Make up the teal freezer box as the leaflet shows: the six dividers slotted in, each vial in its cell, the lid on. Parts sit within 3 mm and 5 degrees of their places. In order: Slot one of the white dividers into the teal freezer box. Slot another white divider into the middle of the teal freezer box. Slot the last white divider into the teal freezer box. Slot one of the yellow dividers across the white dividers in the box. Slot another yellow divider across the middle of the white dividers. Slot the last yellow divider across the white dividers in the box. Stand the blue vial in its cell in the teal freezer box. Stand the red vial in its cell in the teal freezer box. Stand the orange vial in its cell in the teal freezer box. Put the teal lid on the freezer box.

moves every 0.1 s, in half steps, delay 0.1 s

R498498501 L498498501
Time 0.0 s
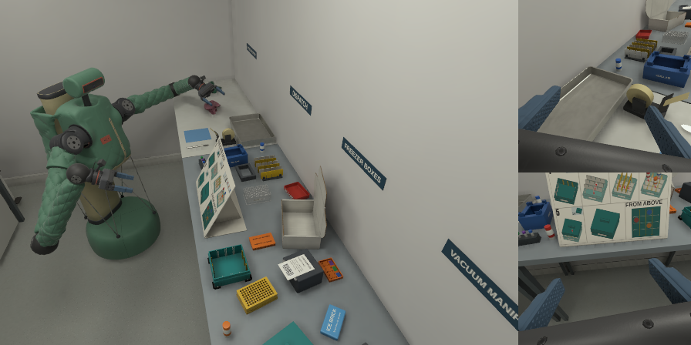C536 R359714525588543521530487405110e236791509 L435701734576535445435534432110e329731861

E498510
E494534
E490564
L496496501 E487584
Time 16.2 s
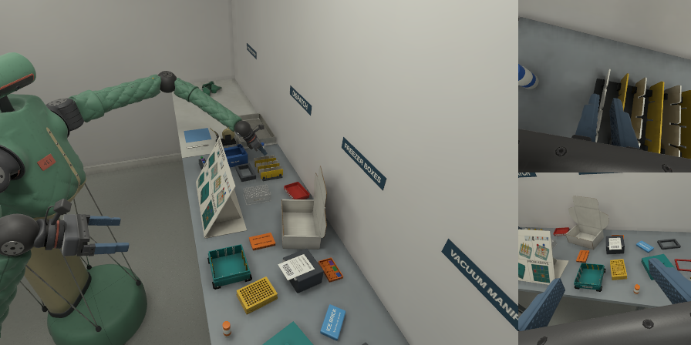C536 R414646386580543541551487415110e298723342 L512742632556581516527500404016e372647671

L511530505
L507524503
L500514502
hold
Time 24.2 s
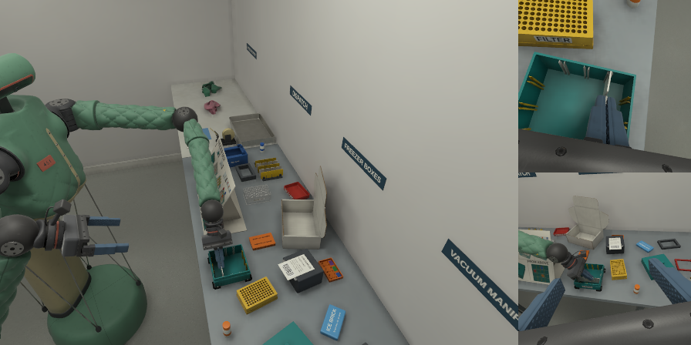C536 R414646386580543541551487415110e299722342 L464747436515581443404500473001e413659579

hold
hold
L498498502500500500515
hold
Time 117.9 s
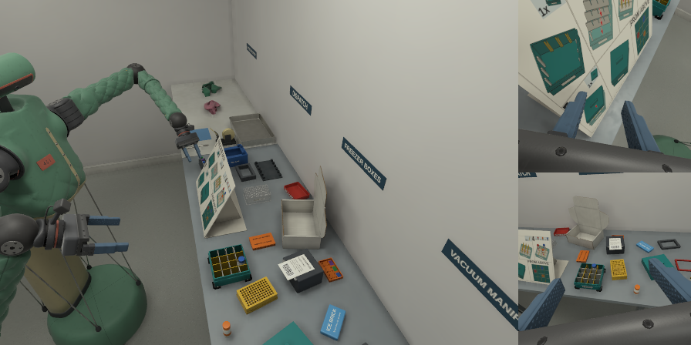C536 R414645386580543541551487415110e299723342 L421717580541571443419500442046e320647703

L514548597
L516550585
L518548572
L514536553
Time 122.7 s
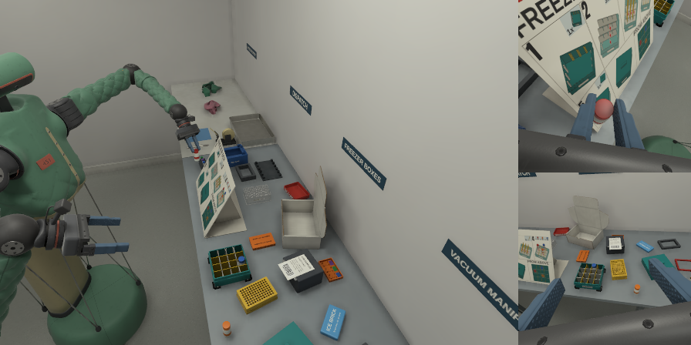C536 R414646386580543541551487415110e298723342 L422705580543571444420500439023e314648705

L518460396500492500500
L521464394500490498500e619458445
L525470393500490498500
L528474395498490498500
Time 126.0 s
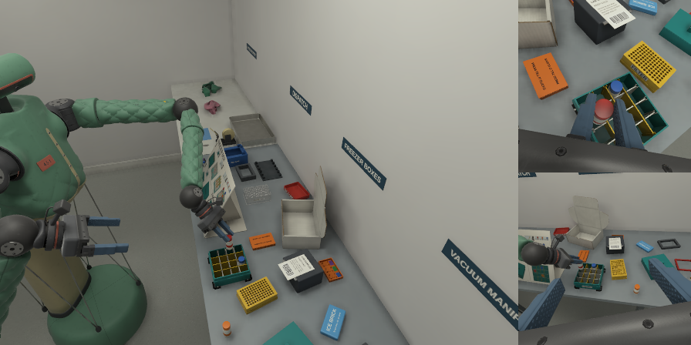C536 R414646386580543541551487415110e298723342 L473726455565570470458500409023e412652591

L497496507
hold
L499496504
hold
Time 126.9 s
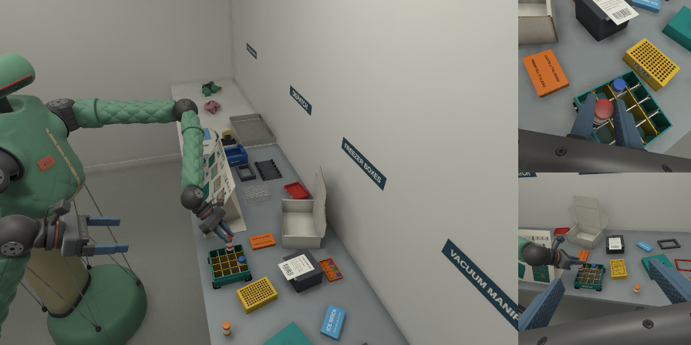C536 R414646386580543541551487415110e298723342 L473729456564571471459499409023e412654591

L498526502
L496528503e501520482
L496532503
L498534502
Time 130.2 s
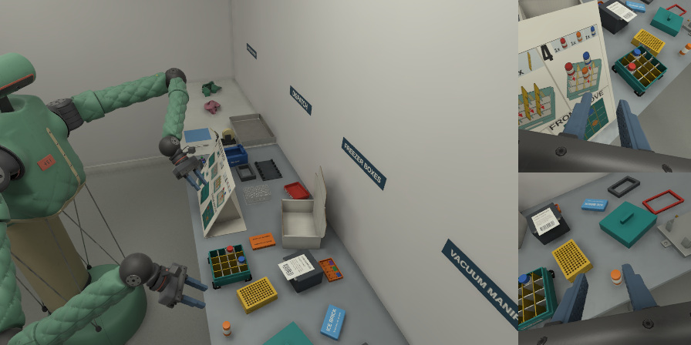C536 R461711381578563501501500400045e311739360 L441701506562566457443500418033e389636649

R533586489 L482434589500506498500e427470585
R527574492 L484434589500506498500e424474579
R518550495 L485440579500506498500e431480566
R512532498 L488450568500506498500e437486557
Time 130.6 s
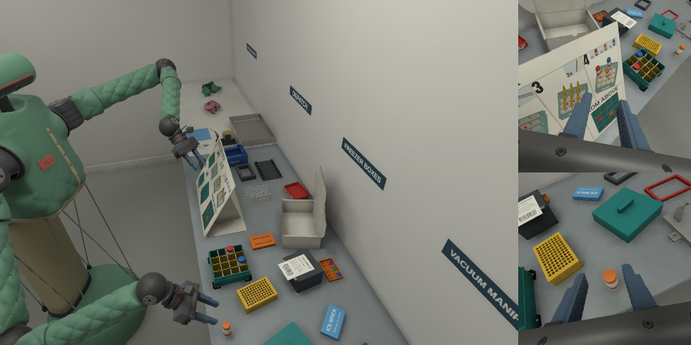C536 R468729378578563501502500400045e310744364 L438687524560565453439500421033e373629668

R506512499 L489462550e457492536
L493474533500502500500e475496520
L496486515e493498505
R498498498 L499494504
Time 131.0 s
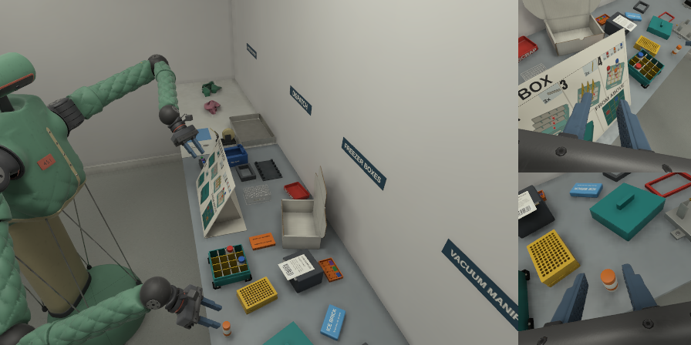C536 R469732378578563501501500400045e310745366 L436681534560564452437500422033e362627678

hold
hold
hold
hold
R496494503 L496498501
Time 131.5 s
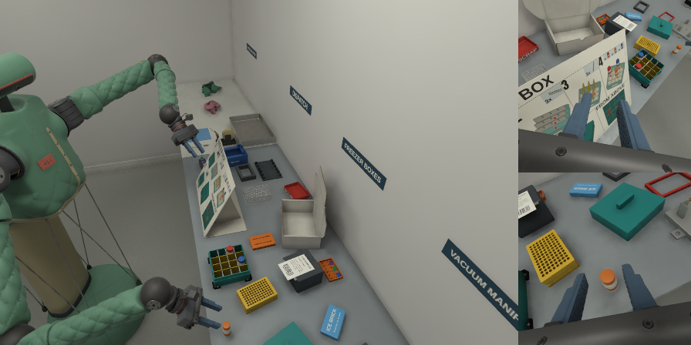C536 R469732378578563501501500400045e310745366 L436680534560564452437500422033e361627678

R496492503 L496500499
R496492501
R496494501
hold
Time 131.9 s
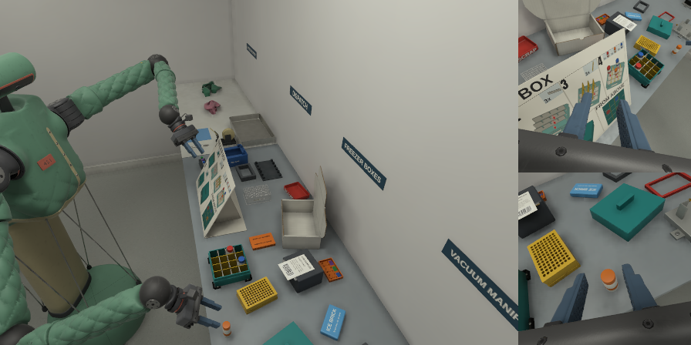C536 R469731378578563501501500400045e310745365 L436681534560564452437500422033e361627678

hold
R506506501
R512516500
R518528501
R520532501
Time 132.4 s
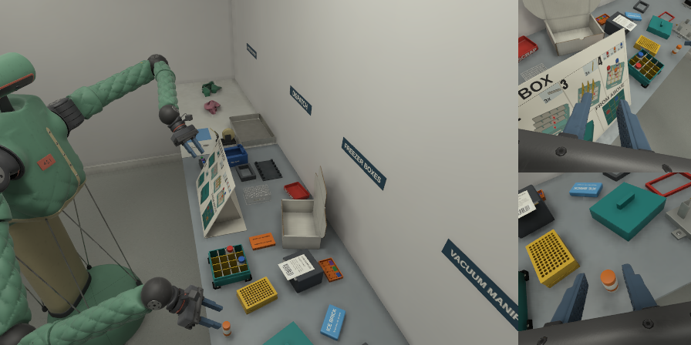C536 R470733378578563501501500400045e311746366 L436681534560564452437500422033e361627678

R516534502
R512532500
R506528501
R504520501
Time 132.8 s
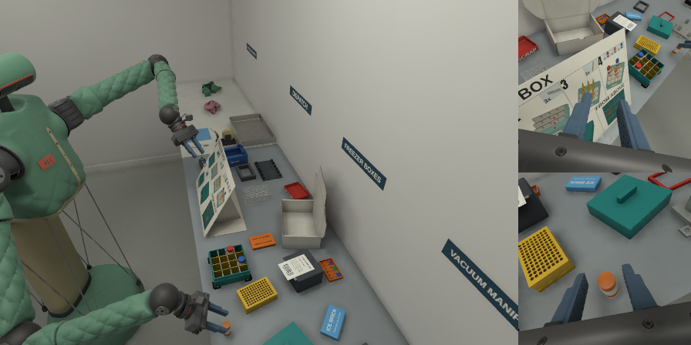C536 R474741378578563501501500400045e312747369 L436681533560564452437500422033e361627678

R500508500
R498502500
hold
hold
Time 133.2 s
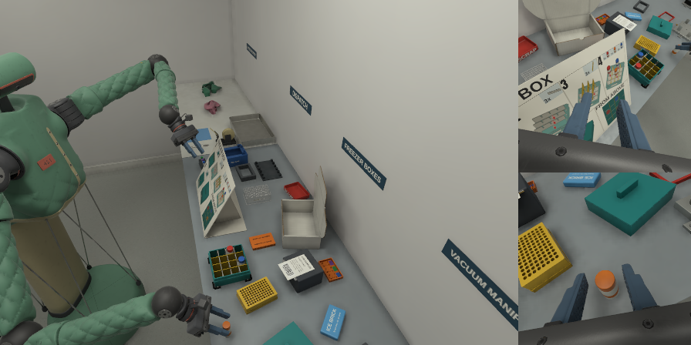C536 R475744378578563501501500400045e312748369 L436681534560564452437500422033e361627678

R498496500500500500467
hold
hold
hold
hold
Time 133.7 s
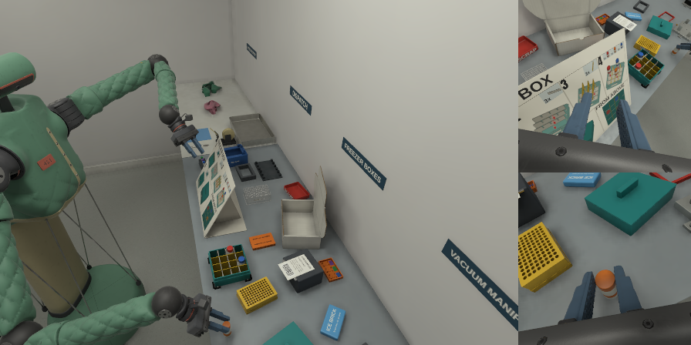C536 R475744378578563501501500400024e312748369 L436681534560564452437500422033e361627678

hold
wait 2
R498478500
R498458502
R497432510500498500500
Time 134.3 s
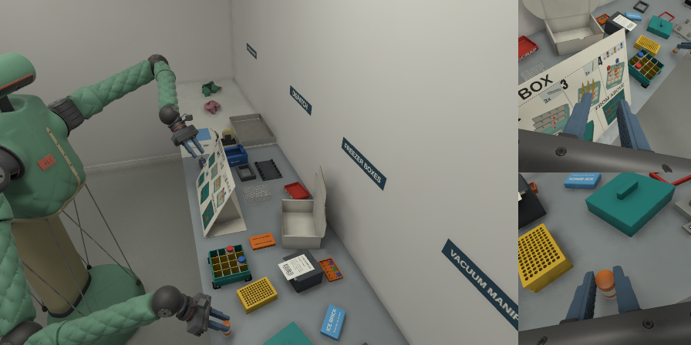C536 R475741378578563501501500400023e312748369 L436681533560564452437500422033e361627678

R495416525500494500500
R494400545500492500500
R491404566500488500500e548480507
R489412582500486500500
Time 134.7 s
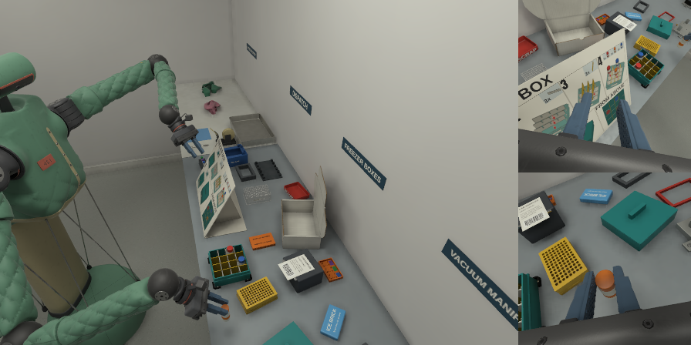C536 R474725385578563504505500400023e317743367 L436681533560564452437500422033e361627678

R489424594500484500500
R490440602500486500500
R489454611500484500500
R488474615500484500500e540510539
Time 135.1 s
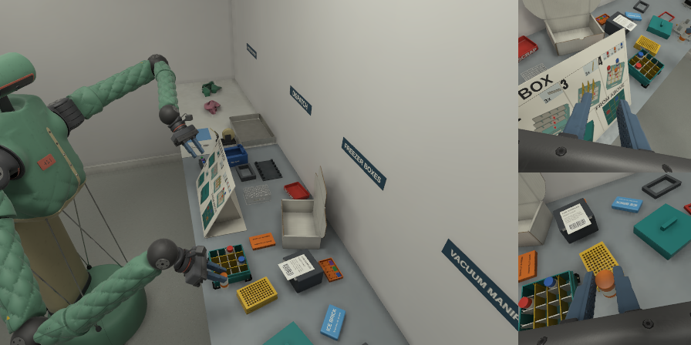C536 R473711405577563512516500401023e325740369 L436681534560564452437500422033e361627678

R487492619500484500500e535518546
R488518615502486500500e523526549
R489538605502486500500e513530547
R489558580500488500500
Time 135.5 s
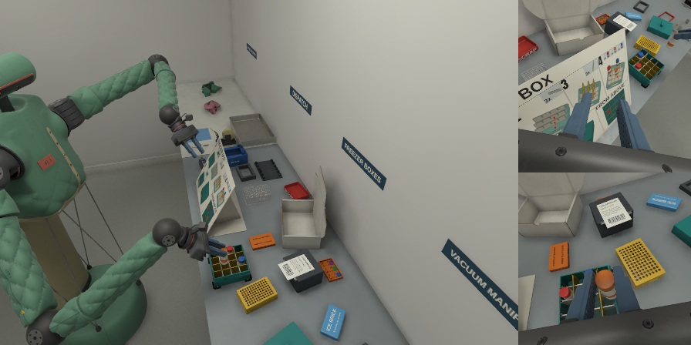C536 R471711428575563520526500403023e331743376 L436681534560564452437500422033e361627678

R492566558500492500500
R494558529
R495542509500498500500
R498520500
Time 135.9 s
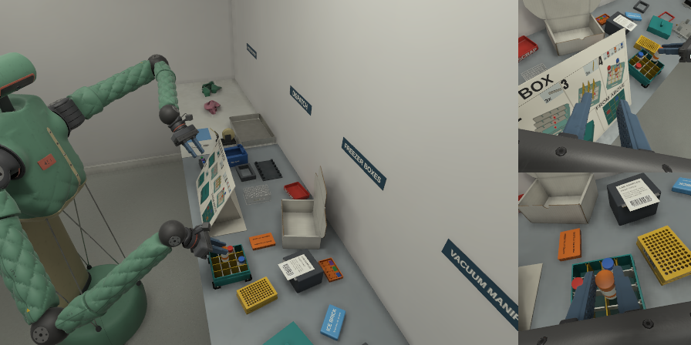C536 R470724439574563524531500405023e328750382 L436681534560564452437500422033e361627678

R498504498 L498496498
hold
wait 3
R497498496
hold
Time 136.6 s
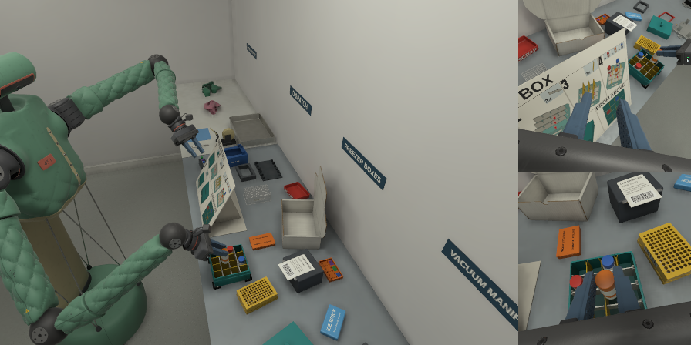C536 R470726439574563524531500405023e327750382 L436681534560564452437500422033e361627678

hold
R500498498
hold
hold
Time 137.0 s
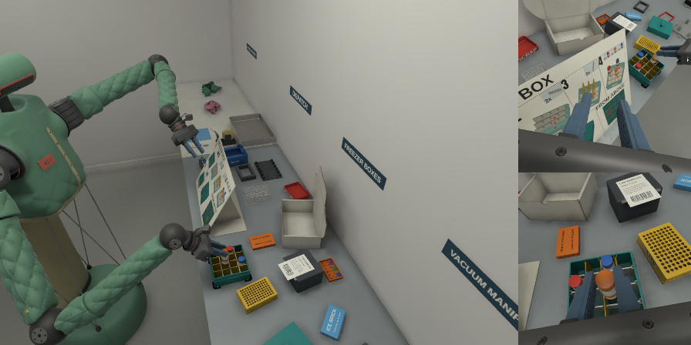C536 R470726439574563524531500405023e327750382 L436681534560564452437500422033e361627678

R494508499502498500500
R492518499
R493522497502500498500
R498520498
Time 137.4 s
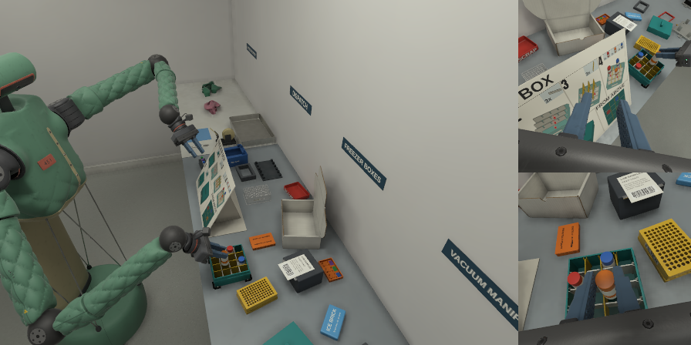C536 R469729439573563525532500405023e325751382 L436681534560564452437500422033e361627678

R498520498
R498520500
R498524498
R498528498
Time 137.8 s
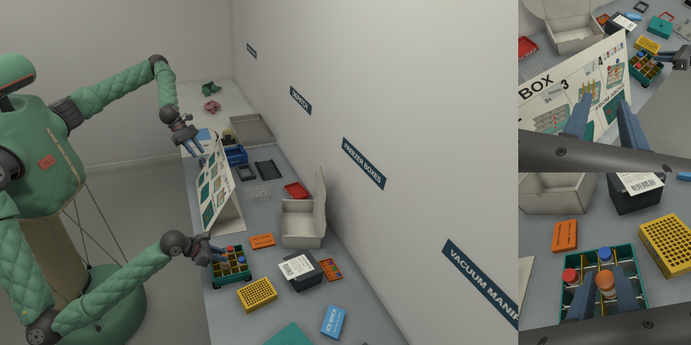C536 R469734439574563525532500405023e323753382 L436681534560564452437500422033e361627678

R498530500
R498530500
R498528498
R498524498
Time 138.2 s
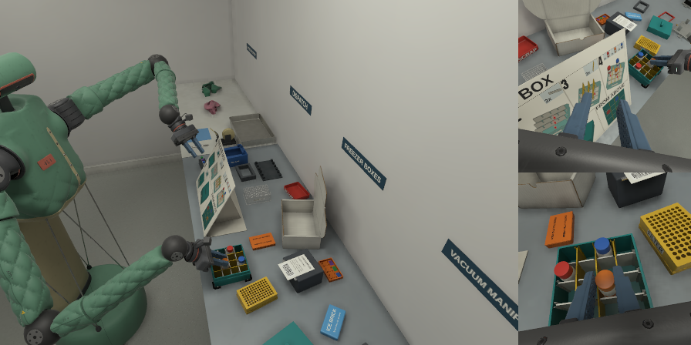C536 R469741439574563525532500405023e320754383 L436681534560564452437500422033e361627678

Re502506512
hold
hold
R498500498
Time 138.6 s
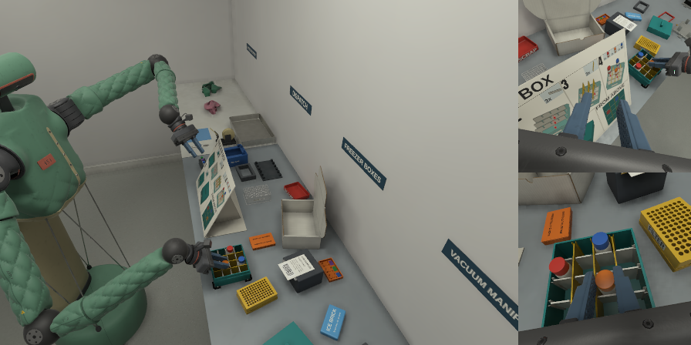C536 R469743439574562525532500405023e319756384 L436681534560564452437500422033e361627678

R498500498500500500510
hold
hold
hold
hold
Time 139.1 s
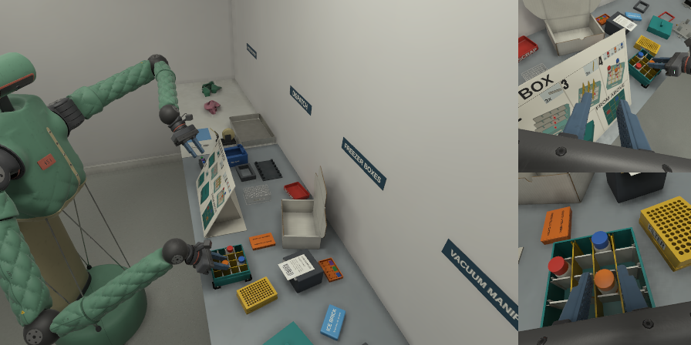C536 R469743439574563525532500405033e319756384 L436681534560564452437500422033e361627678

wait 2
R498480500500500500540
R500460498500498500540
R506436485500496500540
R514426468500492500540
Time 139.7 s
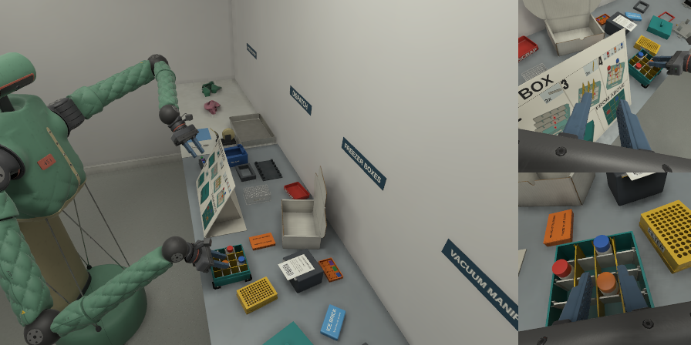C536 R469740439574563525532500405033e320755383 L436681534560564452437500422033e361627678

R529426445500486500522
R540436426500482500500e546446467
R548452412500480500500e544448471
R551464406500480500500
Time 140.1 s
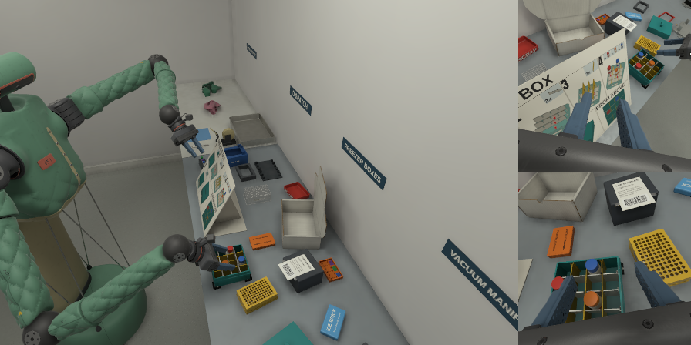C536 R475726429571563531540500409076e327745376 L436681534560564452437500422033e361627678

R552480408500480500500
R551488406500482500500
R555496401500484500500
R553504406500486500500e551462507
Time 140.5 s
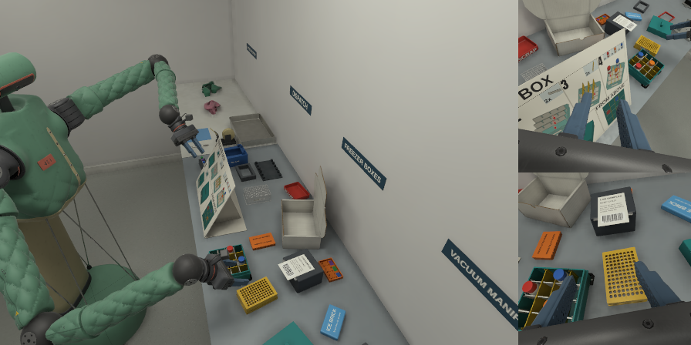C536 R486722409566563541553500415076e334734370 L436681534560564452437500422033e361627678

R555510405e554464512
R555516405e555464516
R555520405498500500500e557460518
R554524408
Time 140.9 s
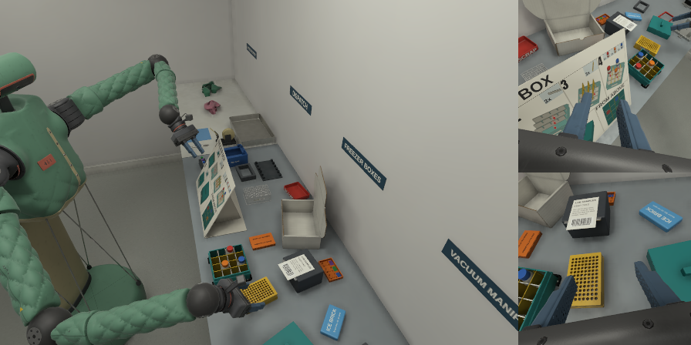C536 R498724389562563546559501419076e343727370 L436681534560564452437500422033e361627678

R554524410
R555524407
R550522414
R542518427
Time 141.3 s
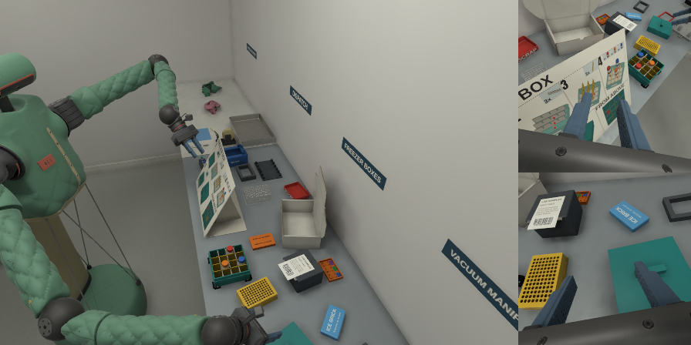C536 R510730369562563546559501420076e354717372 L436681533560564452437500422033e361627678

R531512447
R518506467
R506502485
R499498496
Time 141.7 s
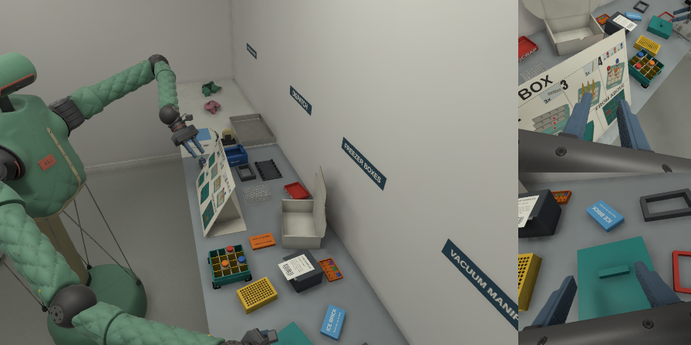C536 R518733357562563546559501419076e364706375 L436681533560564452437500422033e361627678

hold
hold
R505506507
R514516512
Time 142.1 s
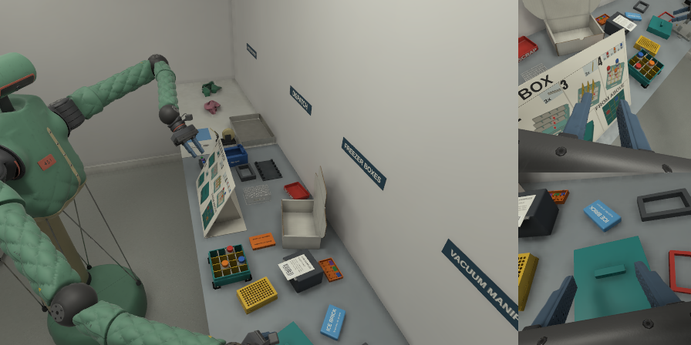C536 R518734356562564546559500419076e364705375 L436680533560564452437500422033e361627678

R523530517
R527536516500502498500
R519536518
R510532515
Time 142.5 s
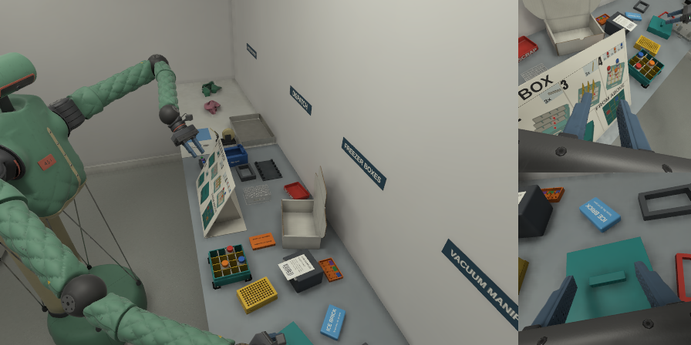C536 R524741359563563546559500419076e370702380 L436681534560564452437500422033e361627678

R503526508
R499522506
R494510503
R494500503500500500500
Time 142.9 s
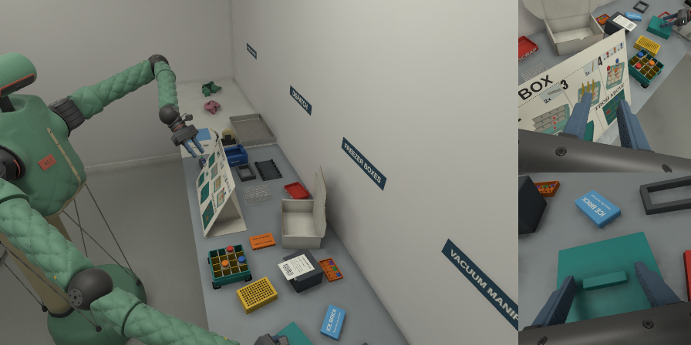C536 R526748361563563545558500419076e373700384 L436681534560564452437500422033e361627678

hold
hold
R490494503500500500460
R490494503500500500460
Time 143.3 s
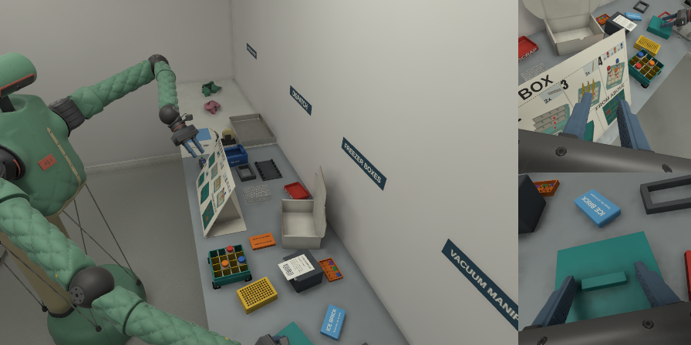C536 R526748361563563546559500419076e375699385 L436681534560564452437500422033e361627678

R490494503500500500460
R490494503500500500460
R490494503500500500490
R492494503500500500490
R492494503500502500490
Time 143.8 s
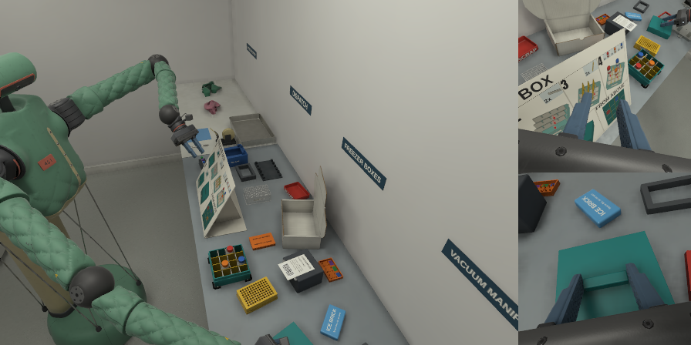C536 R526748361563563546559500419055e375699385 L436681534560564452437500422033e361627678

R491494505
hold
hold
hold
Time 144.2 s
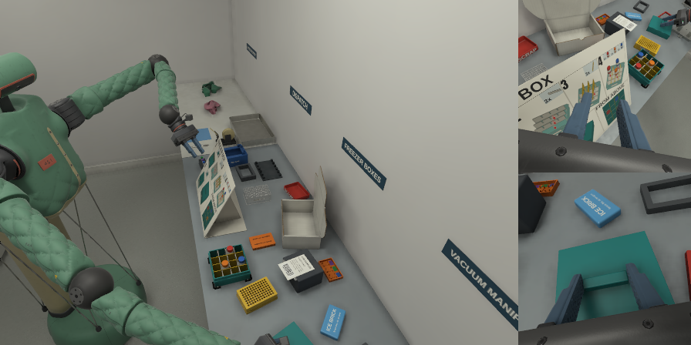C536 R526748361563563545558500419055e374700385 L436681534560564452437500422033e361627678

R492478503
R492458503
R491432505500504498500
R486414514500508498500e489516492
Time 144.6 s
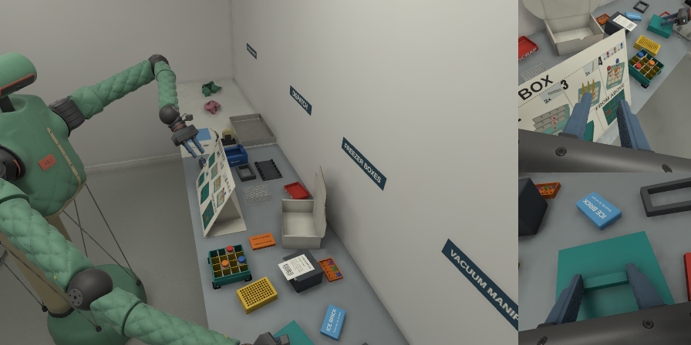C536 R526744361563563545558500419055e373700384 L436681534560564452437500422033e361627678

R476412532500510500500
R468414547500512500500
R458424562500516498500
R452430575502518498500
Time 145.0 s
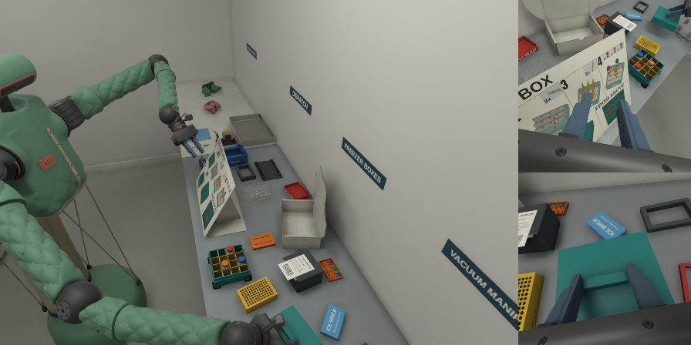C536 R522728367566564540552500415055e364709377 L436680534560564452437500422033e361627678

R447442584502520500500
R445452585502520500500e465542497
R442460589502518500500e470542504
R442464591500516500500e475538508
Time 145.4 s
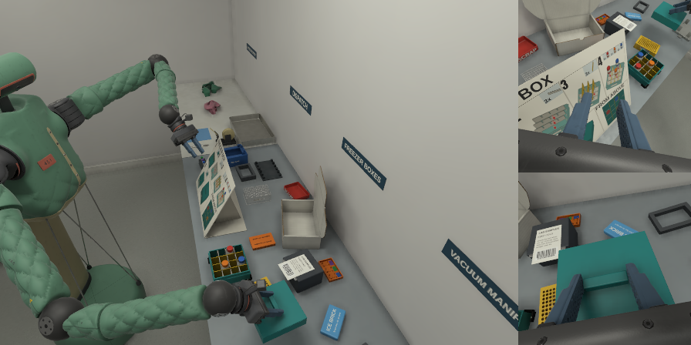C536 R512716383571563530539500408055e352719372 L436680534560564452437500422033e361627678

R442470591500514500500
R439476596500514500500
R437484596
R439486594
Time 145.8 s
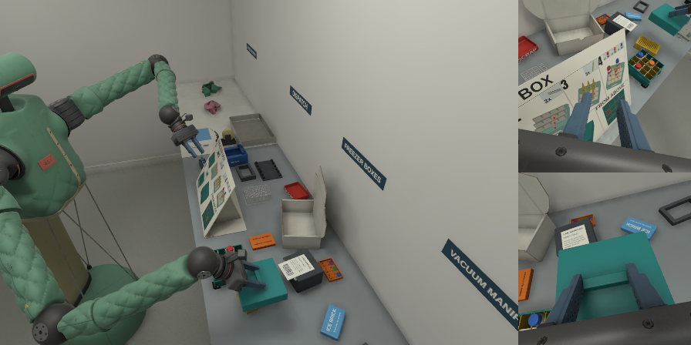C536 R500710402574563522528500404055e345727371 L436681534560564452437500422033e361627678

R437496594502500500500
R437504594e488538526
R436520592500500500500e484544531
R438532590
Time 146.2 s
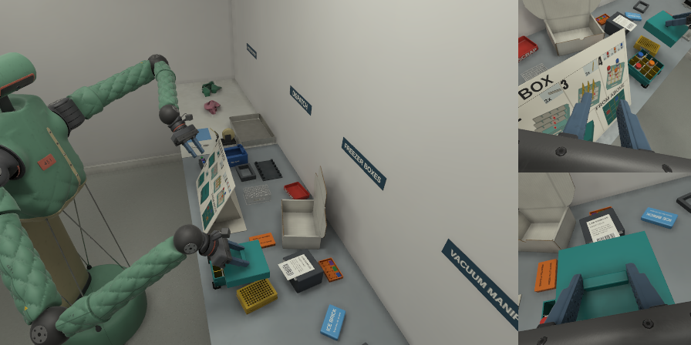C536 R487709421575563521527500404055e340733373 L436681534560564452437500422033e361627678

R443546583
R446560576
R460570556
R473576538
